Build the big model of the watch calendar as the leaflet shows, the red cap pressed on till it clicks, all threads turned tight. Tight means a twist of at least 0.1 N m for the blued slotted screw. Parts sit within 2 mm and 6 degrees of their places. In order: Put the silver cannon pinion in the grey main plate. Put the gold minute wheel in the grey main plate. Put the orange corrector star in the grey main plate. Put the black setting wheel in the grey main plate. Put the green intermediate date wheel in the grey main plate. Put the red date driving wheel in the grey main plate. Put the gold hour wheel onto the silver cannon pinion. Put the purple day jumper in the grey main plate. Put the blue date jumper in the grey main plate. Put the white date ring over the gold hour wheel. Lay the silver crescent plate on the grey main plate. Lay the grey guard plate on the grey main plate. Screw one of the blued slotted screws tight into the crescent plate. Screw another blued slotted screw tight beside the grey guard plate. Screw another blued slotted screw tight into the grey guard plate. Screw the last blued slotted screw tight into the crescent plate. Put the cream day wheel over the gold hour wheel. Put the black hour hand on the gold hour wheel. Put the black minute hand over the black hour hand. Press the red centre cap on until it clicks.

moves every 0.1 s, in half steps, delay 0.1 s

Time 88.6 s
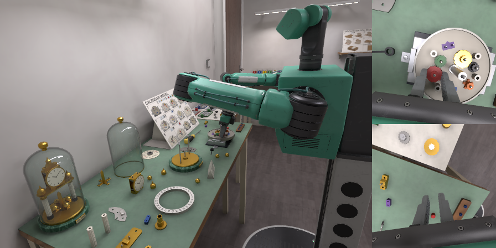C520 R561612610499600500600501509018e654568611 L542626530478597510541500591028e500541455

hold
L500498498
hold
L500484498
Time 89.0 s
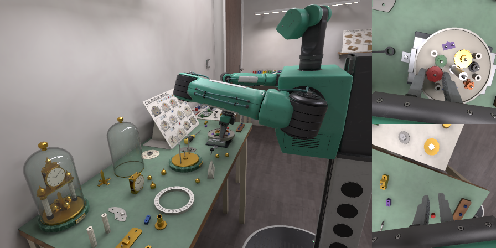C520 R561612610499600500600501509018e654568611 L542626530478597510541500591034e500541455

L501464496
L497454487
L490452475500500500496
L477458451
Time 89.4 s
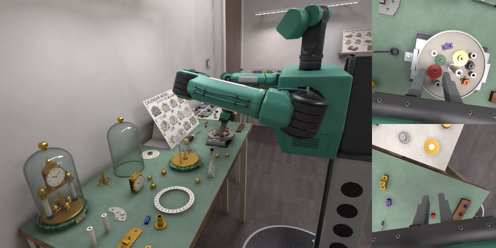C520 R561612610499600500600501509018e654568611 L542620529478597510541500591034e499538453

L463470423499500498500
L454478402497500495500
L449482390497500495500
L447488388497500495500
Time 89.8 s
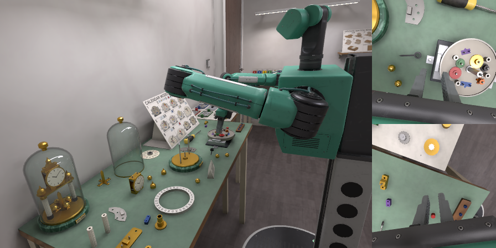C520 R561612610499600500600501509018e654568611 L534613515480598509542500591030e492533437

L450492387497500495500e471494375
L450494387497500495500e480496371
L447496388497500495500e488502365
L445498388495500495500e497512363
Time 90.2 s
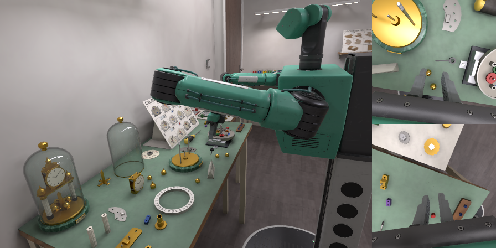C520 R561612610499600500600501509018e655568611 L522611488484598508542499591030e485532401

L448498386495500495500e508514362
L448500386497498495500e519514358
L447500388497498495500e529518359
L447502388497500495500e540522364
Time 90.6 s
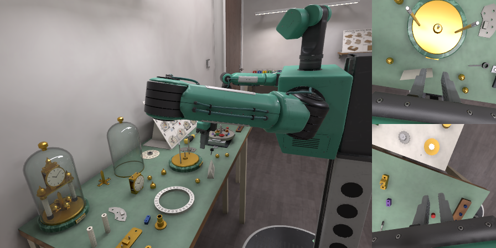C520 R561612610499600500600501509018e655568611 L511610466488599506542500591030e487534378

L449502389497500495500e550524372
L447504388497500495500
L447504388497500497500
L447506388497500497500
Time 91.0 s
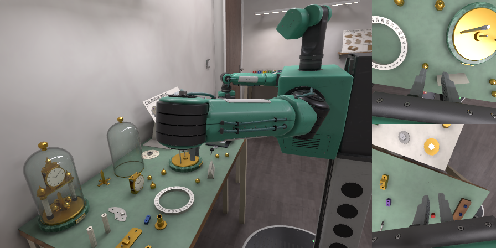C520 R561612610499600500600501509018e655568611 L499611442492600505542499591030e498540348

L447508388497500495500
L447510388497500495500e570530425
L447510390497500495500
L447512390497500497500
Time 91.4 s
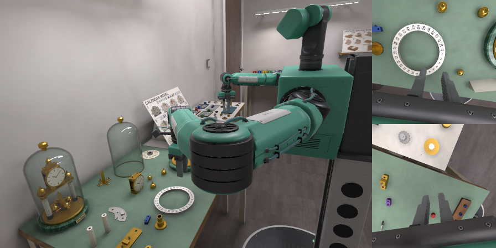C520 R561612609499600500600501509018e654568611 L488613418495600503542499591030e514548327

L449518390495498497500
L451524397495498497500
L455528406497500497500
L468530430
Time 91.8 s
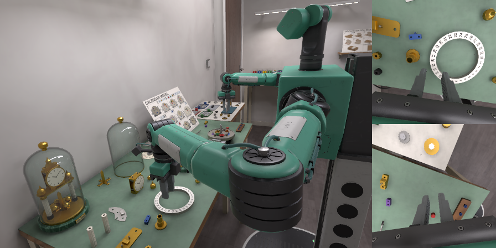C520 R561612609499600500600501509018e654568611 L476617395499600501541500591030e527555316

L481530458
L492522482
L497508495500500500500
hold
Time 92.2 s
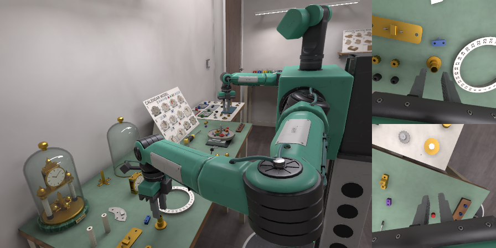C520 R561612609499600500600501509018e654568611 L471624384500600500542500591030e532557313

hold
hold
hold
L504498501
hold
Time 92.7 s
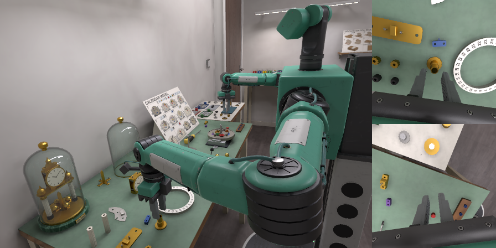C520 R561612609499600500600501509018e654568611 L471624384500600500541500591030e531557314

L504498501
L502498500
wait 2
L500508498
L499516498
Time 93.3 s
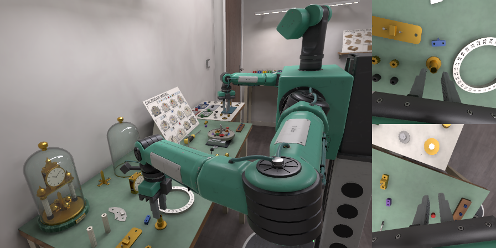C520 R561612609499600500600501509018e654568611 L471624385500600500541500591030e531557314

L499520498
L500518498
L502518499
L502516500
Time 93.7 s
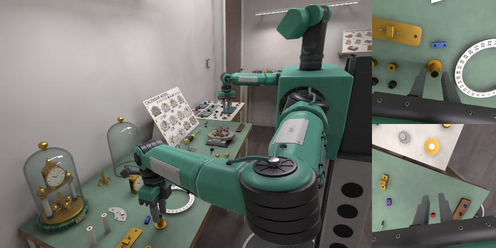C520 R561612609500600500600500509018e654568611 L471628384500600500542500591030e531557314

L502510500
L502504499
hold
hold
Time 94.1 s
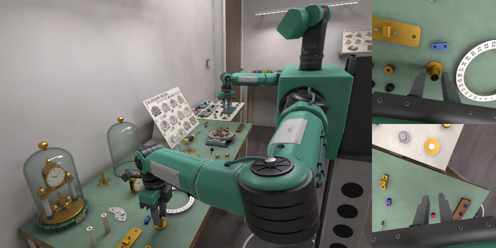C520 R561612609500600500600500509018e654568611 L471631384500600500541500591030e530557314

L500498500500500500470
hold
hold
hold
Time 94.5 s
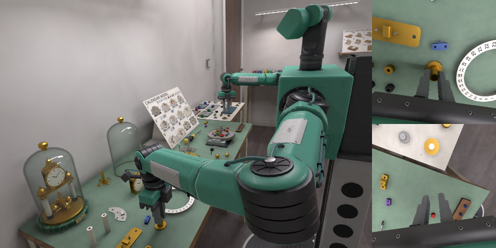C520 R561612609499600500600501509018e654568611 L471631384500600500541500591015e530557314

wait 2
R487482495498504500507 L503478503
R468466488496510499500 L508454510
R437474478496520499500 L518438535
R408496471494526500500 L530432563
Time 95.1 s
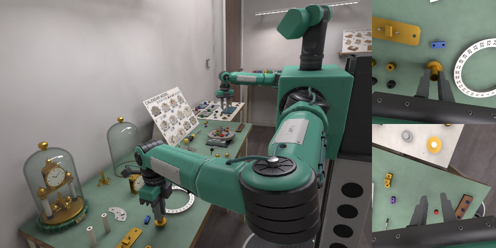C520 R558609608500600498600500506025e650569611 L471626385500600500541500591015e531557314

R391520467492530500500 L540436588e455470532
R391538467491532502500 L549446603e442462543
R407556469493532502500 L553456610500500500500e433456555
R428568474493528502500 L555464610e427456569
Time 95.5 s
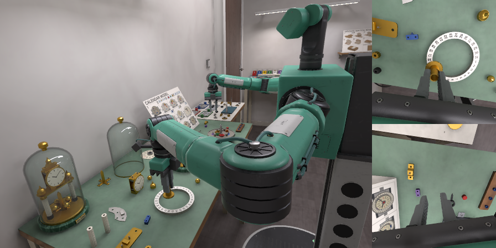C520 R535612601499600493599500484025e627577611 L479613403500600500541500591015e522551320

R456564485495520503500 L555468612e425458578
R483552494497514503500 L556470615e426454589
R496528499 L556474615e428454600
R502508500 L554476614e432458607
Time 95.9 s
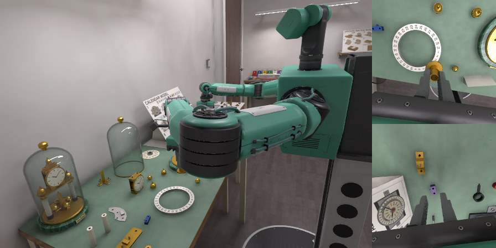C520 R524625598497599489595499468025e619584608 L491606428500600499541501591015e506542336

L556480617e437458620
L554482616e445462629
L554482616e455464631
L554482616e464470635
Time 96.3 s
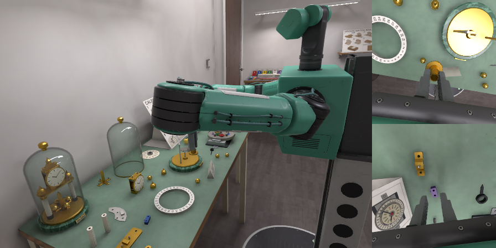C520 R524627598496599489595500468025e619585608 L502602452500600499541501591015e493532361

L556484617e473476635
L556486617e484478638
L554488616
L554488616
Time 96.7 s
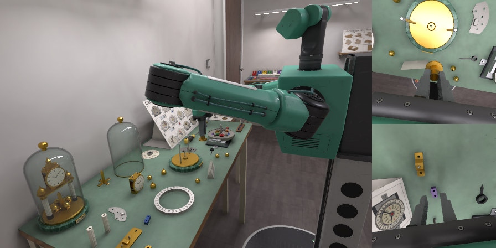C520 R524627598496599489595500468025e619584608 L514599478500600499541501591015e487525391

L554490614e511494630
L554492614e522494629
L554494616e528500627
L552496616e534506622
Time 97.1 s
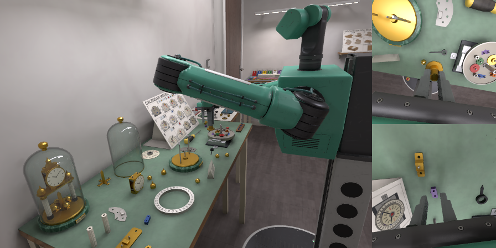C520 R524627598496599489595500468025e619585608 L526597503500600499541501591015e490523419

L552500614e540512619
R501498496 L551504611e546518612
L546512598e546522598
L536522579e538526578
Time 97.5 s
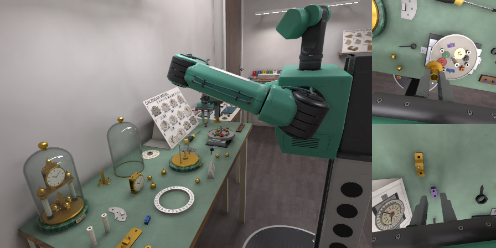C520 R524627598496599489595500468025e619585608 L537597528500600499541501591015e499524445

L520530544
L504534516
L498522501
hold
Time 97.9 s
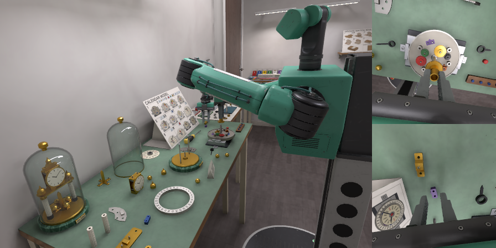C520 R524627598496599489595500468025e619585608 L543604540500600500541500591015e504529457

hold
hold
hold
hold
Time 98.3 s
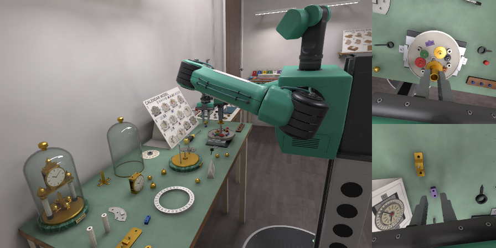C520 R524627598496599489595500468025e619585608 L543605540500600500541500591015e504530457

L500498494
L500498494
hold
hold
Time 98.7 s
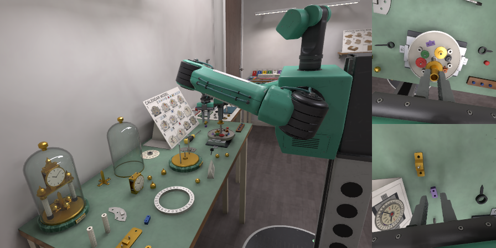C520 R524627598496599489595500468025e619585608 L542605540500600500541500591015e504530456

hold
L500500498
L501504496
L503504497502500507500
L505504495507500514500
L507504496508500516500
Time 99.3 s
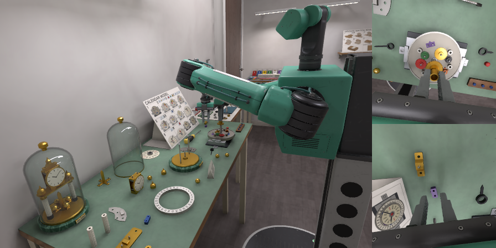C520 R524627598496599489595500468025e619585608 L542606540497600501541500591015e504529457

L505504495507500514500
L505506495504500509500
L503506495
L503506497
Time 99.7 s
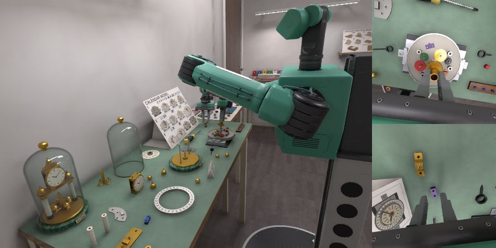C520 R524627598496599489595500468025e619585608 L544607539488599505541500591015e506526458

L501506496
L499502496
L499502498
L498502500500500502500
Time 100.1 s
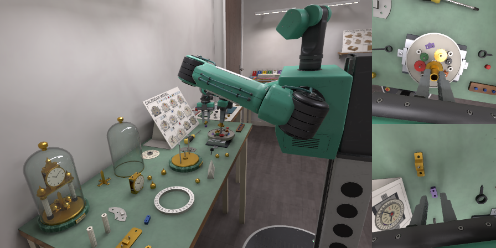C520 R524627598496599489595500468025e619585608 L544608539488599506542500591015e506526458

L498504500
L496504499
L497502497
L497498497500500498500
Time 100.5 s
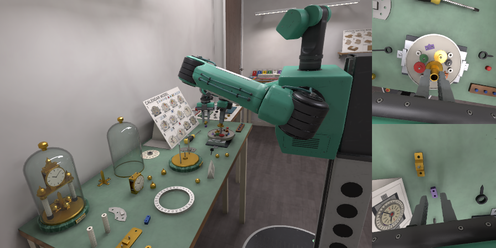C520 R524627598496599489595500468025e619585608 L543609539487599505542500591015e506527458

L497498497499500496500
L499500498498500493500
L499504498494500490500
L499506498491500485500
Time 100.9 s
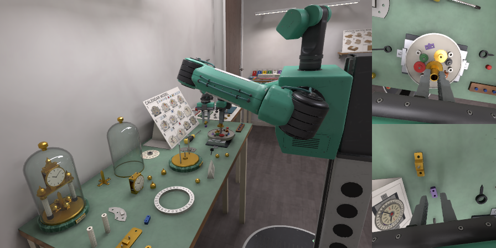C520 R524627598496599489595500468025e619585608 L543610539492600504542500591015e505528458

L499506498493500486500
L500506498498500491500
L501506496
L501508496
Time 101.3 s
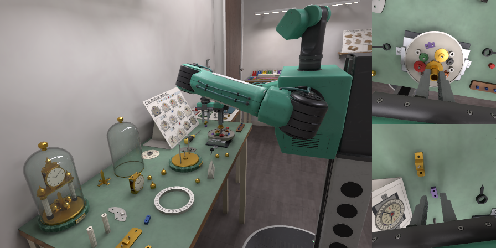C520 R524627598496599489595500468025e619585608 L542611540500600500542500591015e503533457

L500510498
L500510498
hold
L501506496
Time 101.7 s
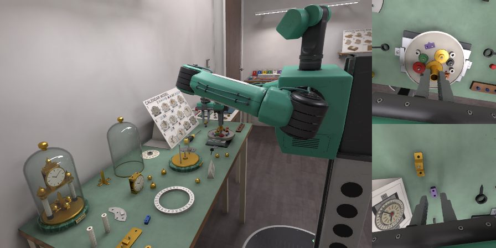C520 R524626598496599489595500468025e619585608 L542613540500600500542500591015e503534458

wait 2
L501504496
L501500496
L503498497
hold
L503500497
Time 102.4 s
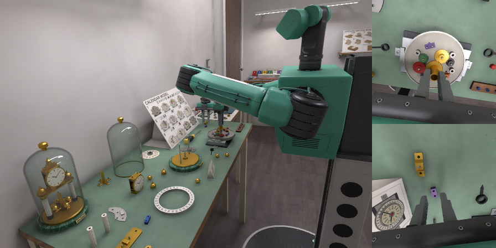C520 R524627598496599489595500468025e619585608 L542613539500600500542500591015e503534457

L500500498
L499500498
L499500496
L501500494
L502500499
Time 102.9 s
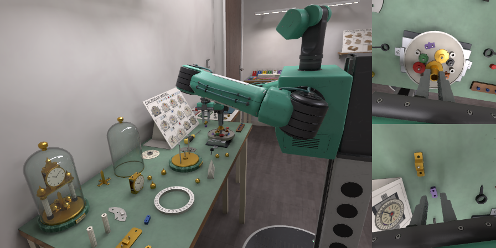C520 R524627598496599489595500468025e619585608 L542613539500600500542500591015e503534457

hold
L499502498
L497502495
L501502494
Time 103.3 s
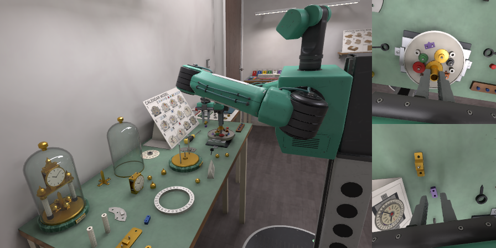C520 R524627598496599489595500468025e619585608 L542613540500600500542500591015e503534458

L503502497
hold
L500504498
hold
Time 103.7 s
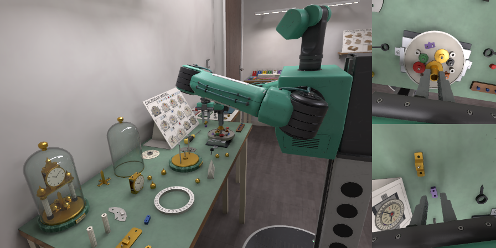C520 R524627598496599489595500468025e619585608 L542613539500600500542500591015e503534457

hold
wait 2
L501500496
L501498496
L503498497
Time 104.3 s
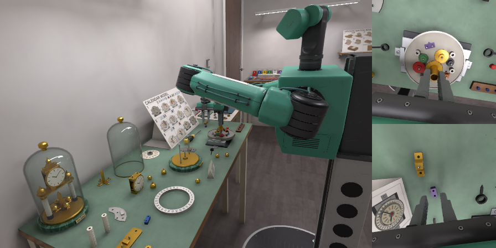C520 R524627598496599489595500468025e619585608 L542613539500600500542500591015e503534457

L503500497
L499500496
L497500497
L500500500
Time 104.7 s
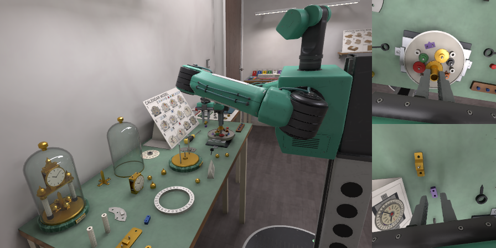C520 R524627598496599489595500468025e619585608 L542613539500600500542500591015e503534457

L504500499e506498508
L501500494
hold
L498498500
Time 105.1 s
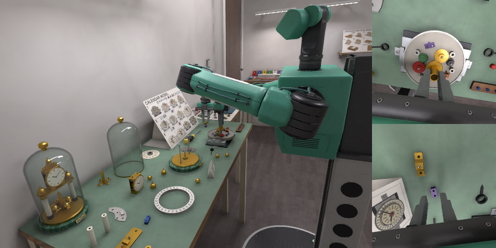C520 R524627598496599489595500468025e619585608 L543613539500600500542500591015e504534458

hold
L503500497
L505500495
L503500497
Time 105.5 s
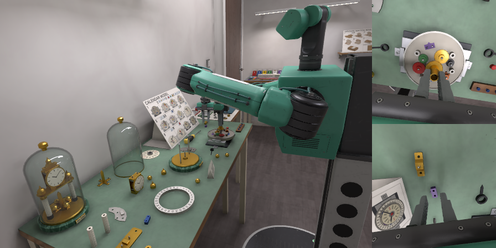C520 R524627598496599489595500468025e619585608 L542613540500600500542500591015e504534458

L499500498
hold
hold
hold
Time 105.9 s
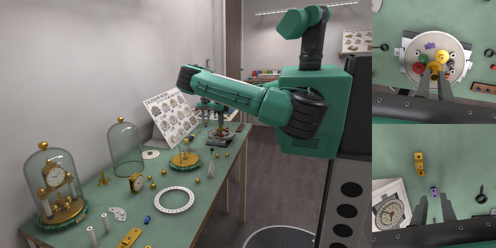C520 R524627598496599489595500468025e619585608 L542614540500600500542500591015e503534458

L501500496
L501504496
L501508496
L500510498
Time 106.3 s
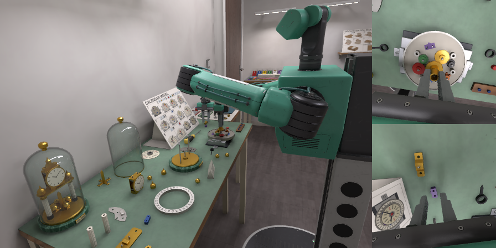C520 R524627598496599489595500468025e619585608 L542615539500600500542500591015e503535458

L500510498
L501508496
L501508496
L501510496
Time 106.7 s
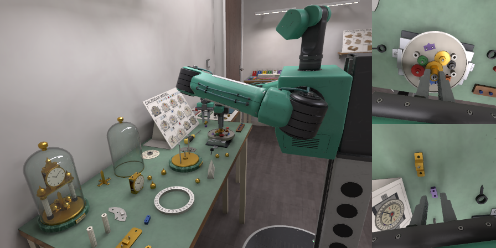C520 R524627598496599489595500468025e619585608 L542617539500600500542500591015e503536458

L500510498
L500508498
L501506496
hold
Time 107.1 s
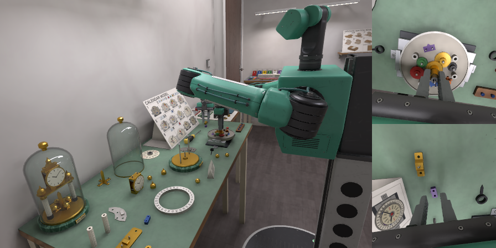C520 R524627598496599489595500468025e619585608 L542619540500600500542500591015e503537459

hold
L500498498500500500500
hold
hold
hold
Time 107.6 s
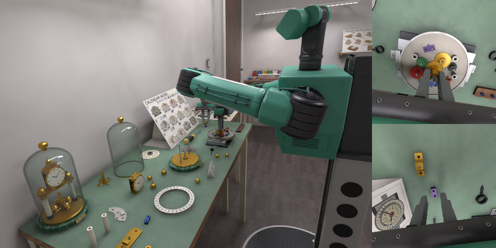C520 R524627598496599489595500468025e619585608 L542619540500600500542500591015e503537459

hold
L501498496500500500510
L501498496500500500506
hold
hold
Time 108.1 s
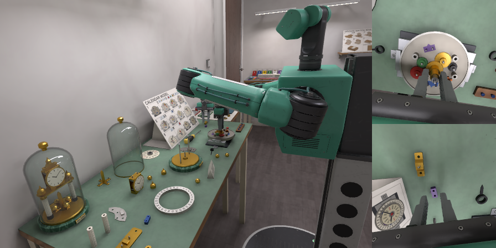C520 R524627598496599489595500468025e619585608 L542619539500600500542500591021e503537459

R501508496500496500500 L500488498
R501526494500492500500 L502468499
R501532494500492500500 L501448494
R501524496 L497436489
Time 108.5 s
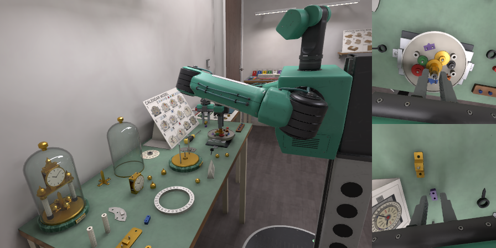C520 R524631598497599489596500471025e619586608 L542615540500600500542500591021e503536458

R501514496500498500500 L488442474500490500504
R500506498 L477460453500474500500
R500500498 L468476437498456500500
L464484429498442500500e476470438
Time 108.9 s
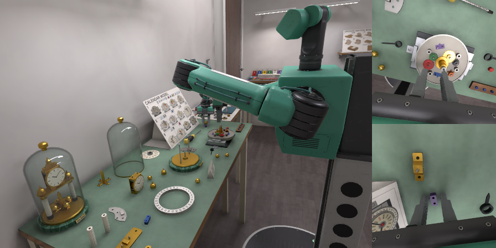C520 R524634598497599488596500473025e619587608 L539605533500600500529500596025e501529451

R500498498500500500475 L464490429500434500500e479468437
L464494429500432500500
L464496429500432500500
L464496429500432500500
